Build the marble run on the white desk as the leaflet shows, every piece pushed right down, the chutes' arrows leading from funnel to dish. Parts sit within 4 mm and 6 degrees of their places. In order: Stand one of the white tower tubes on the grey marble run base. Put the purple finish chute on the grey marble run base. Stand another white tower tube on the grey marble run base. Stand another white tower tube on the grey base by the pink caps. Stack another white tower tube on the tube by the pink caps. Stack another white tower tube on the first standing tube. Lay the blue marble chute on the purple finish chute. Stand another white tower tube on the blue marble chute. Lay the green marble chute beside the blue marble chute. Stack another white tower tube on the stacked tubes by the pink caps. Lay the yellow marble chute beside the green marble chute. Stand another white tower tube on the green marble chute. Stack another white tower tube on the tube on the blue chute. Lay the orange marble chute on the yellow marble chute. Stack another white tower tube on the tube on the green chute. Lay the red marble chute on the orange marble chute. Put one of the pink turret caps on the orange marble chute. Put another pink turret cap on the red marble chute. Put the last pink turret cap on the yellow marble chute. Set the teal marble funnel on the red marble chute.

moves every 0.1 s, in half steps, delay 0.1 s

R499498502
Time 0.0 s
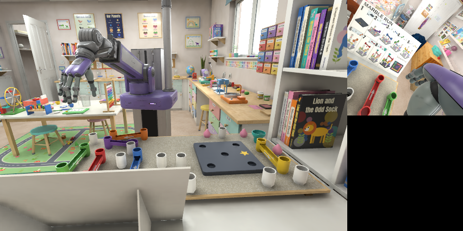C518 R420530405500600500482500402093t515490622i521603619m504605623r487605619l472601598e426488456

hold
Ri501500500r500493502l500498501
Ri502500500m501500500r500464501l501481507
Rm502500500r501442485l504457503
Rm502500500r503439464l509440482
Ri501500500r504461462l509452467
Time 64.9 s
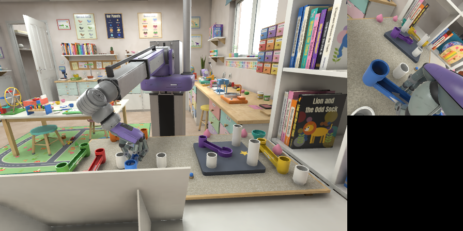C518 R466576389500600500600500506020t515529622i524564623m506564623r492529569l483530560e444521408

R570438525r500499496
R585454531l500501498
R590472533r500500497
R594484534t502517495i499491498m499491497
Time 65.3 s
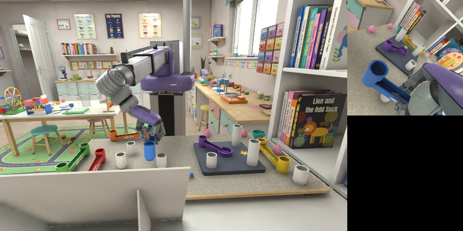C518 R483566394499600500600501506020t516529622i524564623m507564623r492528565l483531557e459513414

R596490535t502516495i499492498m499492497
R598492535t502515495r499501498
R596494535
R596494535
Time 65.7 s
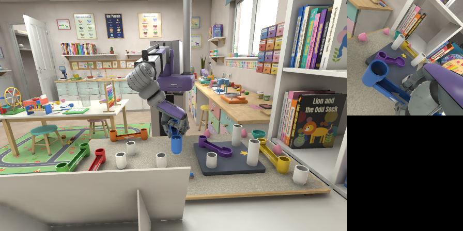C518 R505565401499600500600501506020t516529622i524564623m506564623r492529564l483531556e477511421

R595494537t502516495
R594496536t502517494
R583504531
R566520524
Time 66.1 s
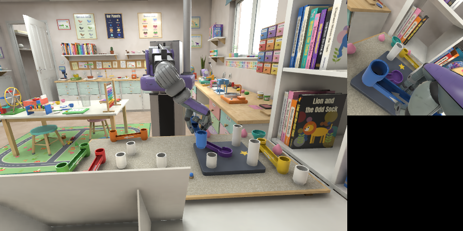C518 R523565408499600500600501506020t516529622i524564623m506564623r492529564l483531556e490511427

R541530516i498491498m499491496
R516530509
R503520503
hold
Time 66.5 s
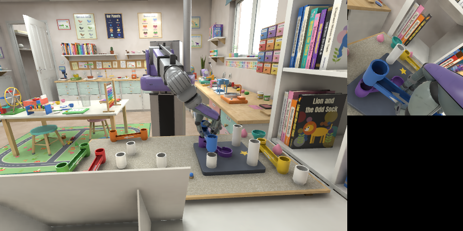C518 R531571410499600500600501506020t516529622i523564623m506564623r492529564l483531556e499516430

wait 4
R498498501
hold
R498498501t501518494i499490498
R498498501
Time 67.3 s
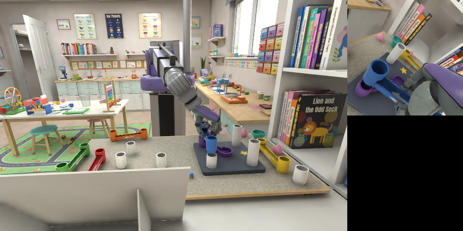C518 R531571410500600500600500506020t516529622i523564623m506564623r492529564l483531556e499517429

hold
R498498501500498500500
R498504501501496498500t501516494i499492498m500492497
R498510501501492498500
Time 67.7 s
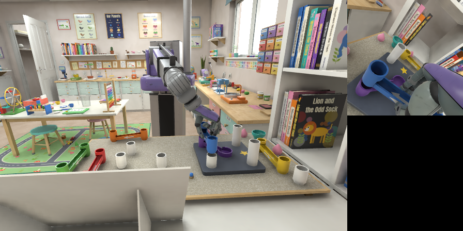C518 R530572410500600500600500507020t516529622i524564623m506564623r492529564l483531556e498518429

R498510501t501515495m500493497
R498510501t501516495m500492497
R498510501t501518494i499490498m500491497
R499510502t502519493
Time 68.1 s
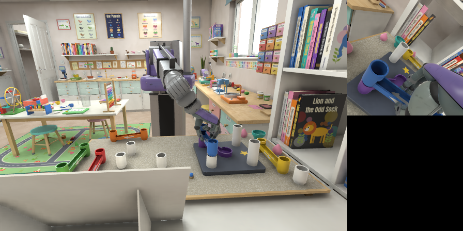C518 R530575410501600500599499510020t516529622i524564623m506564623r492529564l483531556e498520428

R499510502
R499512502t502518494
Rt501517495i498491498
hold
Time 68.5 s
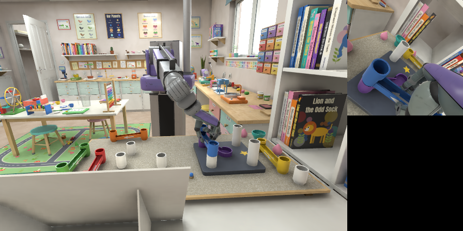C518 R530576410501600500600499510020t515529621i524564623m507564623r492529564l483531556e498521428

R498510501
hold
hold
R499498502t503518494
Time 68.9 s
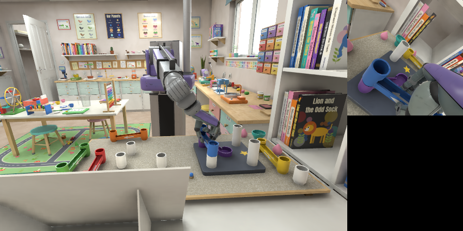C518 R530576410501600500600499510020t515529621i523564623m507564623r492529564l483531556e498521428

R499486502
R499480502
R498476501
Rt502517495
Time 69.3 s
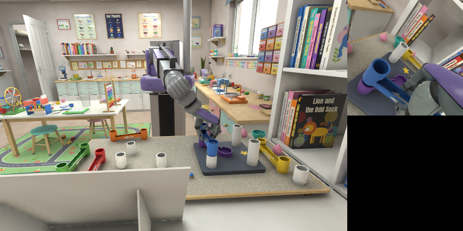C518 R530573410500600500599500510020t516529622i523564623m507564623r492529564l483531556e498518428

hold
hold
R499496504493502494500
R498496506490502491500t501515495i499492498m499493497
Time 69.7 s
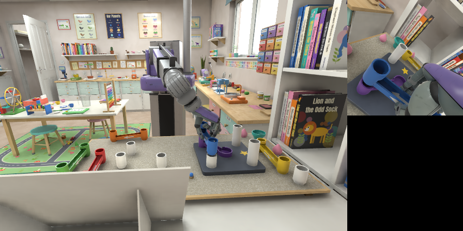C518 R530572410501600500600499510020t516529622i523564623m507564623r492529564l483531556e498518428

R496500505492502493500
R499506502t501514495i500493498
R499510502t501515495i499492498
R499512502t501517494i499491498m500492497
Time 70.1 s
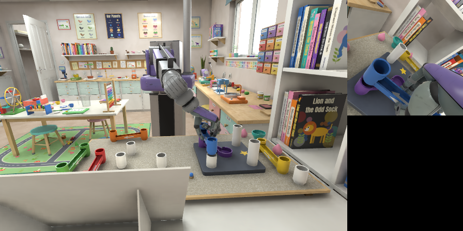C518 R530574410505600495600495509020t516529622i524564623m506564623r492529564l483531556e496520431

R498512501t501519494i499490498m500491497
R498510501t501520493m500491496
R498510501t501519493
R499510502t501518494
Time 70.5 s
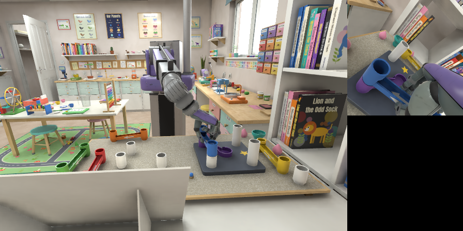C518 R530577410505600495600495509020t516529622i524564623m506564623r492529564l483531556e496522431

Rt501517494
Ri498491498m499491497
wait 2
R498500501t501509497i500495499m500495498r500500499
R498498501t501500500i501500500m501500500r500500501
Rt500499500m500501500r499500500
Ri500501500r500500499
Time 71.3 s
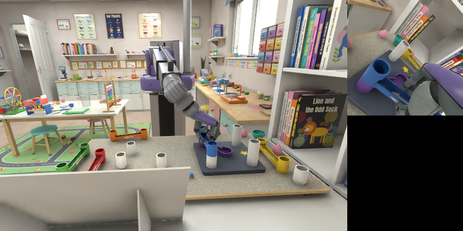C518 R530577410505600495600496509022t516528622i524565623m506565623r492529564l483531557e496522431

R499498502t500499500m500501500r500500499
Ri500501500
Rt500496500i500504500m500504500
Rt500496500
Rt500497500i500504500r500500502l500500502
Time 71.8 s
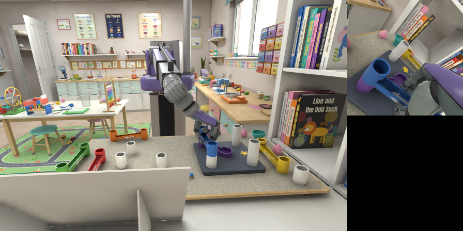C518 R530577410505600495600496509026t516526622i524567623m506567623r492529564l483531557e496522431

R498494501t500501500i500501500r500501505l500499505
R498480501t500498500i500504500m500504500r500501505l500501506
R495464503t500494500i500507500m500507500r499503507l500501507
R475456505t499491500i500509500m500510500r499502507
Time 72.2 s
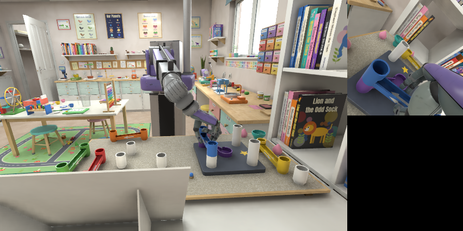C518 R530575410505600495600495509032t516524622i524571623m506570623r492529569l482531561e496521431

R450460508501502502500r499501507
R424478511t500496500l500500505
R406500514502502501500l500501505
R396508513504504501500l500501505
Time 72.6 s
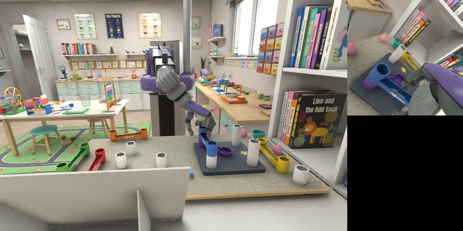C518 R518568412504600495600496508050t515515622i524580623m506580623r491531577l482531567e484515434

R398506513503504503500
R398502513
R395502515501502502500
R395504515503504503500
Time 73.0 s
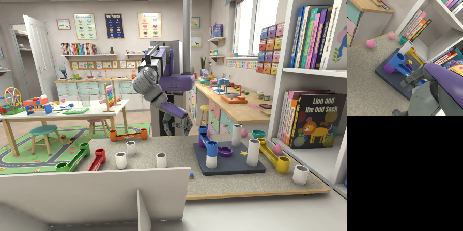C518 R496569415503600497600497505050t515515622i524580623m506580623r491531578l482532570e466516436

R395508515503504503500
R398508513503504503500
R396506513
R396502513501502504500
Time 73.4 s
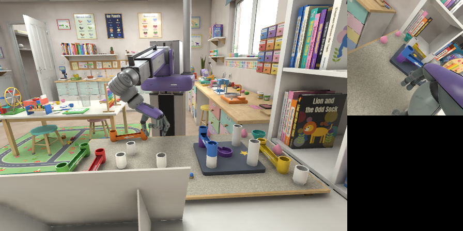C518 R477571417502600498600498502050t515515622i524580623m506580623r491531578l482532570e452517438

R400502514503502505500
R419514511503502503500
R441528508501502502500
R467532505
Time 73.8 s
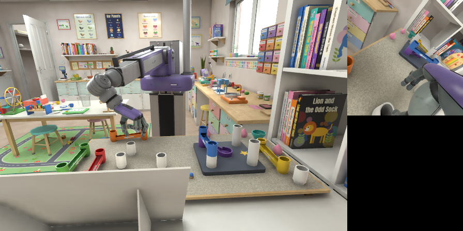C518 R456573420501600500600499501050t515515622i524580623m506580623r491531578l482532570e436518440

R487526502
R498514501
hold
hold
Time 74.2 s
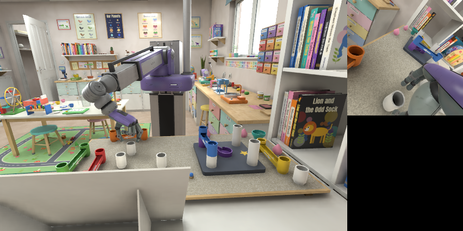C518 R452578420500600500600500500050t515515622i524580623m506580623r491531578l482532570e433523440

hold
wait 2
R501500502
hold
hold
